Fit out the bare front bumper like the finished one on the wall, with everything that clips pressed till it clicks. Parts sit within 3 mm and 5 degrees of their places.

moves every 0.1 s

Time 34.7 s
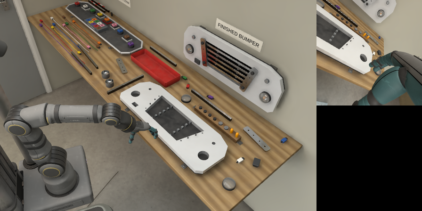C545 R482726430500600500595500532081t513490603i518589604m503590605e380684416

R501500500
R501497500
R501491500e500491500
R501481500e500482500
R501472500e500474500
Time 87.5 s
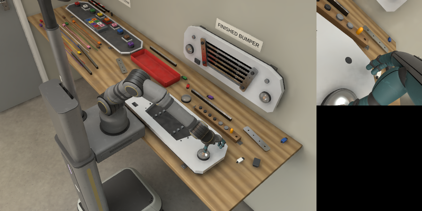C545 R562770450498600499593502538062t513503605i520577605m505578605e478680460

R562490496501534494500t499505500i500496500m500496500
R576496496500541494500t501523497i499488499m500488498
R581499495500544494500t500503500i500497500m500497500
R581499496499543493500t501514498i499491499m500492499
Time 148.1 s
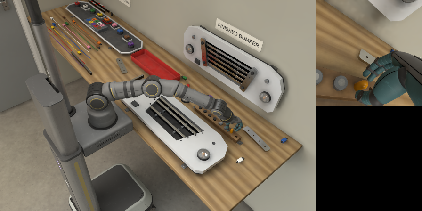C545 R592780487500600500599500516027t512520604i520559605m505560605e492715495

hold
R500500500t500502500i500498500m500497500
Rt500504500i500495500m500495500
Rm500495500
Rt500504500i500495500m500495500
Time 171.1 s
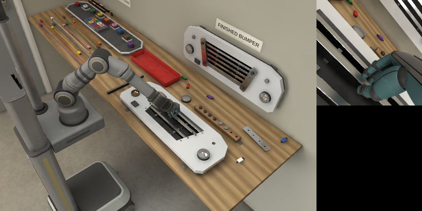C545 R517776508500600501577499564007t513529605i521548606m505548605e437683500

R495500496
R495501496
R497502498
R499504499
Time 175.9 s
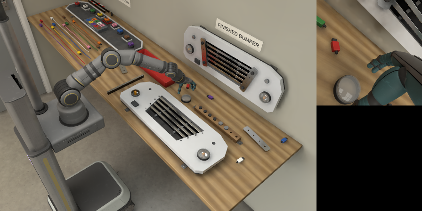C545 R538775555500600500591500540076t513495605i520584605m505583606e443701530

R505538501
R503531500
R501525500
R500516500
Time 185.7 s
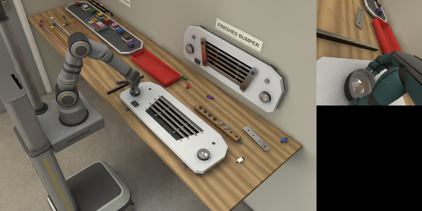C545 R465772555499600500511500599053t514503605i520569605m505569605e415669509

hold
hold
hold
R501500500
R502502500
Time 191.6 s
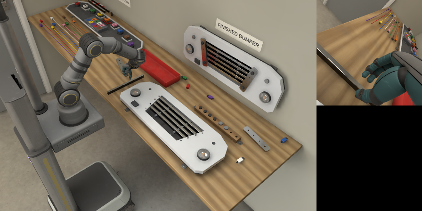C545 R454770581500600499437501578023t512522605i520557605m505557605e425677521

R486533520501500500500
R487537519
R489537516
R494533509
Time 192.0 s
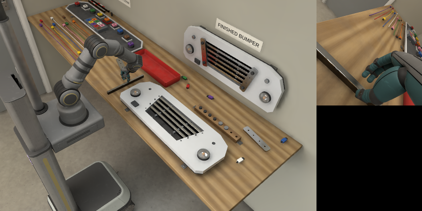C545 R450782587500600500437500578023t512522605i520557605m505557605e429682525

R497526505
R499516501
hold
hold
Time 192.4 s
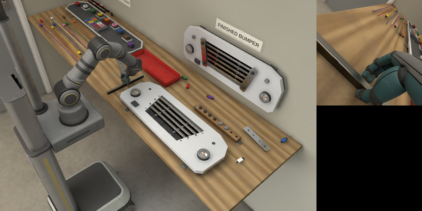C545 R449787588500600500437500578023t512522605i520557605m505557605e432685527

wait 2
Rt500506500i500495500m500495500
hold
Rt500506500i500495500m500495500
Rt500506500i500495500m500494500
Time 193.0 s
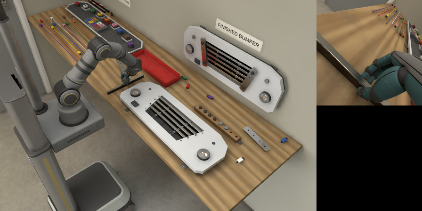C545 R449787588500600500437500578013t513527605i520552605m505553605e432685527

Rt500505500i500495500m500495500
Rt500505500i500495500m500494500
Rt500504498i499498499m500498498
Rt501510496i499497498m500497497
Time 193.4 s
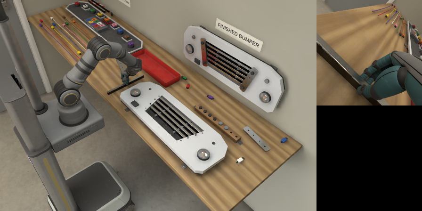C545 R449787588500600500437500578009t512528606i520549606m506549606e432685527

Rt502515494i499495497m499495496
Ri499494498
R500493500
R500481500
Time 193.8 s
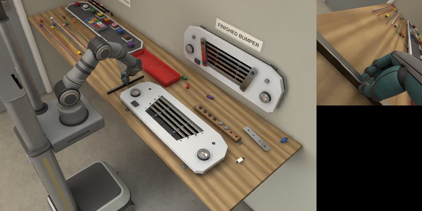C545 R449787588500600500437500578007t513530604i520550605m505550605e431685527

R502463498500501500500
R504444494500503500500t501512496m500494498
R514441480500510500500
R527452459500520500500
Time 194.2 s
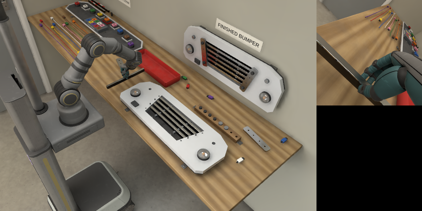C545 R450772586501600500440500580007t513530604i520550605m505550605e425678523

R539470441500530501500
R547485429500536501500
R550494425500538501500
R551499423499539500500
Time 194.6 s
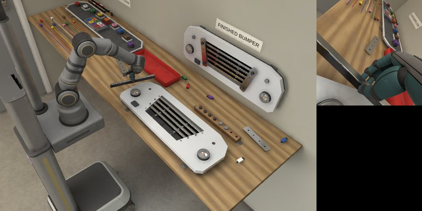C545 R464765566500600501473500596007t513530604i520550605m505550605e419671512

R551500422499539500500
R551500422499540500500
R551500422500539500500e503500487
R551500423500539500500
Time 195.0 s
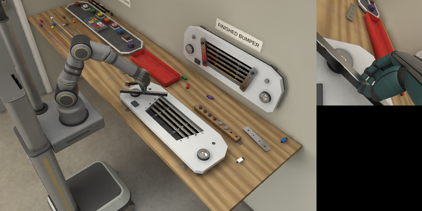C545 R481765540500600500517500598007t513530604i520550605m505550605e418670505

R551500423500539500500
R551500423499540500500
R550500425499539500500
R548501429499536500500
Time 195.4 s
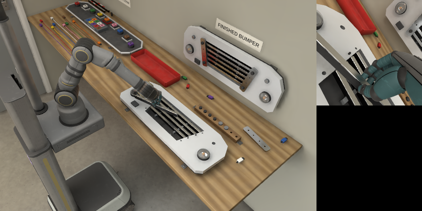C545 R497765515499600500558500581007t513530604i520550605m505550605e422672502

R538506442499529499500
R525516463499519499500
R512518482
R505514494
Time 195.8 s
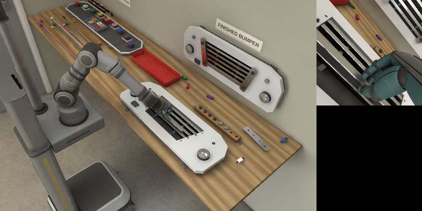C545 R507768500500600500577500563007t513530604i520550605m505550605e428675499

R502506499500501500500
hold
R500500501
hold
hold
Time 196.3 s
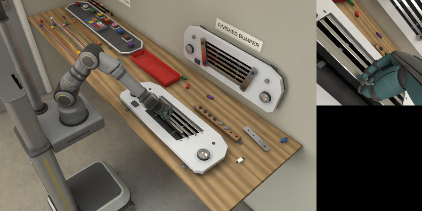C545 R507770499500600500578500563007t513530604i520550605m505550605e429676499

R500502500
R499504500499500499500
R499506499
R499506500499501499500
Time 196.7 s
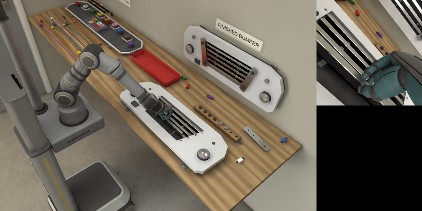C545 R507771499501600499578500563007t513530604i520550605m505550605e429676499

R499506500
R499506500
R499507500t500512496i499493497
R500507500
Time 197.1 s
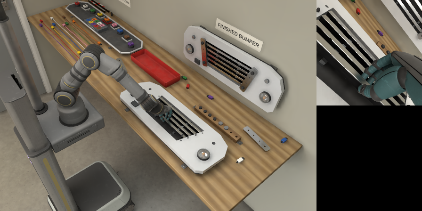C545 R507774499501600499579500562007t512530604i520550605m505550605e430677498

R500506500
R499505499
R497503498
R496502497
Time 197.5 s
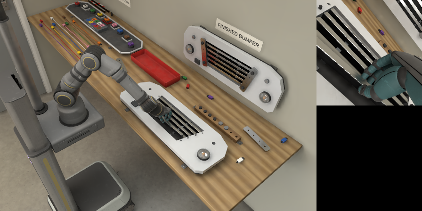C545 R506775499501600499578500562007t512530604i520549605m505550605e431677498

R496501496
R495500496
R496501497
R497502498
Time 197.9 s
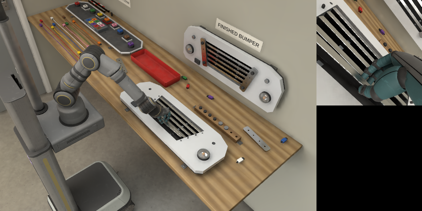C545 R505776497501600499579500562007t512530604i520549605m505550605e430677497

R498504499t502512496m500493497
R499505500
R499506500
R500506500t502509496i499497499
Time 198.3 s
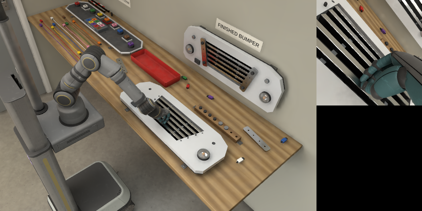C545 R504777497501600499578500562000t513538602i520545603m505545603e430677497

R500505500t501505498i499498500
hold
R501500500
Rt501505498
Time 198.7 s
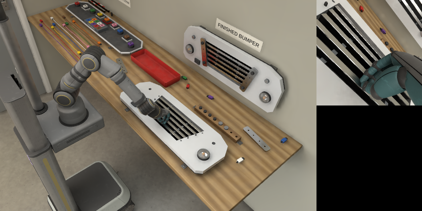C545 R504777497501600499578500562000t513538602i519544603m505545603e431677497

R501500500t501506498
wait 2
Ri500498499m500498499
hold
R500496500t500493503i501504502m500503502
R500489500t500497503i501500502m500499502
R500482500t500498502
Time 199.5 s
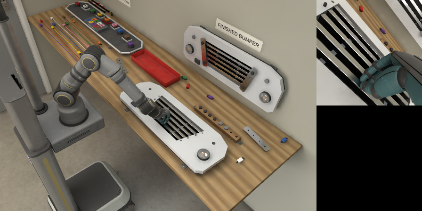C545 R504776497501600499579500562000t513535604i520547605m505546605e430677497

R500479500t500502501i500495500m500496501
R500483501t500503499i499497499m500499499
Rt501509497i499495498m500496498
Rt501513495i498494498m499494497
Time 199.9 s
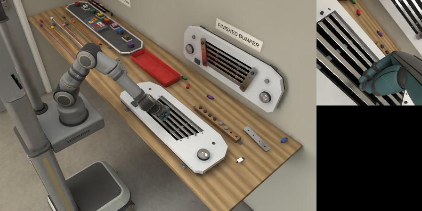C545 R504771497501600499578500562000t513536604i520543605m505544605e427675498

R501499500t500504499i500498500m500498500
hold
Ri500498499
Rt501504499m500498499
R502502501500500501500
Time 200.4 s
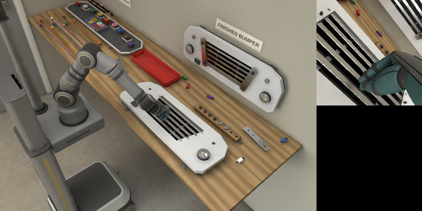C545 R504770497501600499578500562000t513537604i520543605m506543606e427675498

R503503502
R504505503501499501500
R504505504
R504505504
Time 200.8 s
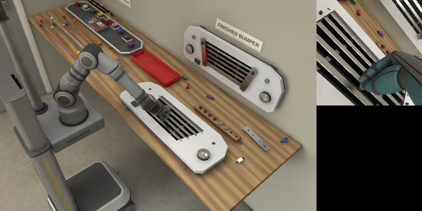C545 R505772498500600499578500562000t513537604i520543605m506543605e429676498

R504505503
R504505503501500501500
R503506502
R502506501
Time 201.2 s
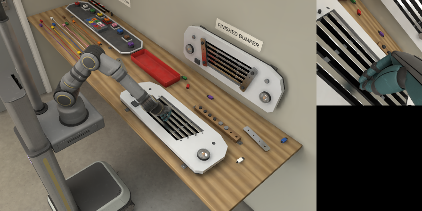C545 R506774499499600500578500563000t513537604i520543605m506543605e430677498

R501506501
R500506500
R499506499
R498504498
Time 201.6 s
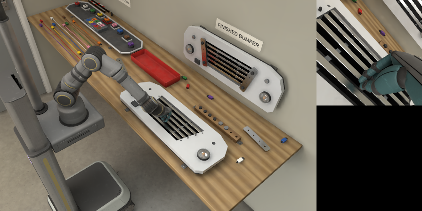C545 R506776499499600501578500563000t513537604i520543605m506543605e431678498

R496502497
R495501496
R495501496
R496502496
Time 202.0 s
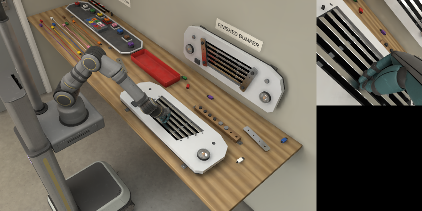C545 R505776498499600501578500563000t513537604i520543605m506543605e431678497

R497503497
R498504498
R499505500
R500507500t501507498i499496499m499497499
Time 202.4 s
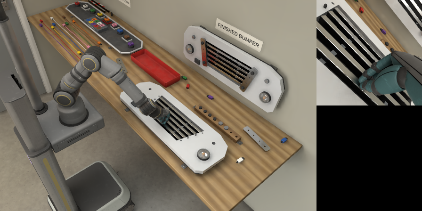C545 R504777497499600501578500563000t513537604i520543605m506543605e431678496

R500509500t501512495i498494498m499494497
R500500500t501513495i498493498
Rt501512495
hold
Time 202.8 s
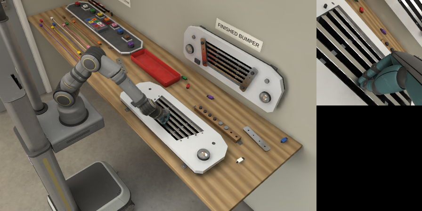C545 R504777497499600501578500563000t513539604i520543606m505542605e431678496

Rt501510497i498495498
Rt501509497
Rm500496498
R500498500t501508497i499495498
R500492500
R500486500500499500500
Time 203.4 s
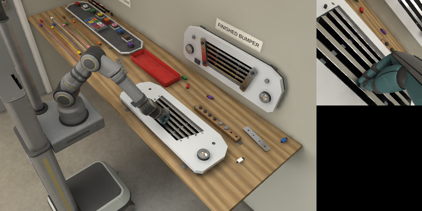C545 R504776497499600501578500563000t513538604i520543606m505542605e431677497

R500482501
R500483501
hold
hold
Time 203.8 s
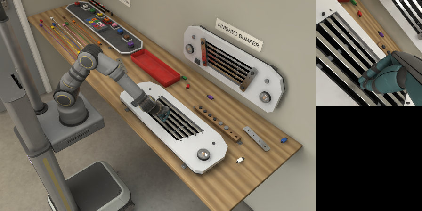C545 R504771497499600501577500563000t513538604i520542605m505542605e428675497

hold
R501499500t501504498i499497499m500498499
Rt500502499i499499499m500499499
Rt501502499i500499500m500499500
R501501501
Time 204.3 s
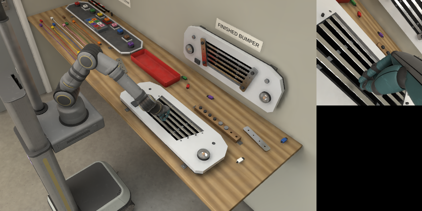C545 R504771497499600501577500563000t513537604i520544606m505543605e428675497

R503503502i500498499
R504504503t500502499
R505505503501499500500i499498499
R505505503t500503498
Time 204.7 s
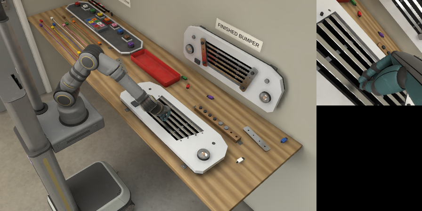C545 R505772498499600501577500564000t513537604i521543605m505543605e429676497

R504505503501499501500t500504498
R504505503t500505499i499497499m500498499
R503505503
R503505502501500500500
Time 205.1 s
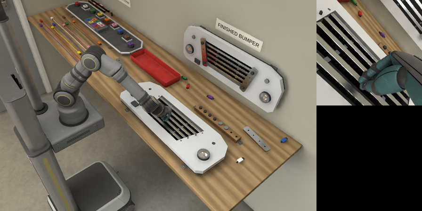C545 R506774499498600502577500564000t513537604i520543605m505543605e431678497

R501506501t501503499i499498499
R501506500m499499500
R500506500t500502499
R499505499t500503498m500499499
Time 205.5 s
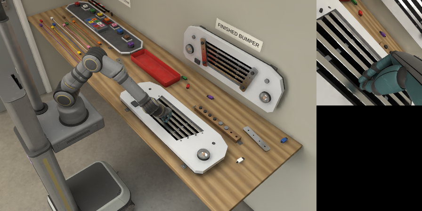C545 R506776499498600503577500564000t513537604i520543605m505543606e432679497

R497504497m500498499
R495502496t501504499
R495501496
R495501496
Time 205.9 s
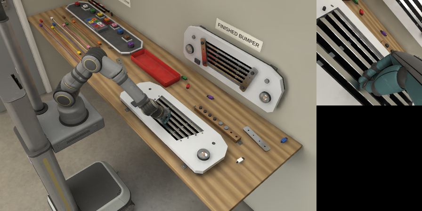C545 R505777498498600503577500564000t513537604i520543605m505542605e432678496

R496502497
R497503498
R499505499
R500507500
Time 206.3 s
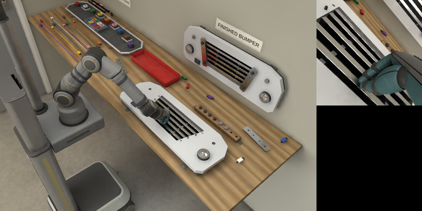C545 R504777497499600503577499564000t513537604i520543605m505542605e432678496

R500509500
R500500500t501509496i499495498m500497498
Rt501513494i498493497m500494497
Rt501513495
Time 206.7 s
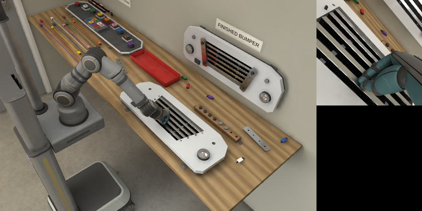C545 R504777497498600503577500564000t513539603i520543605m505541605e432678496

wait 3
Rt501509496i498494498m499496498
Rt500501499i500498500m499500500
Rt500500499
hold
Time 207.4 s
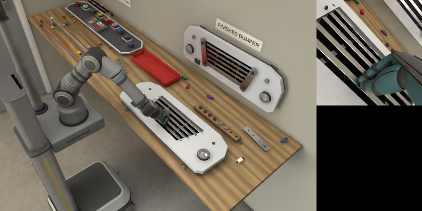C545 R504777497498600503577500564000t513538604i521543606m505542605e432678496

Rt501502499
R500497500
R500488500
R500477500
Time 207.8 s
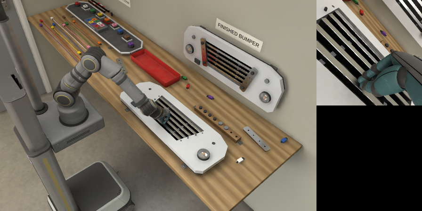C545 R504775497498600503577500564000t513537604i521543606m504542605e431678496

R500470500
R500471500
R500480500
hold
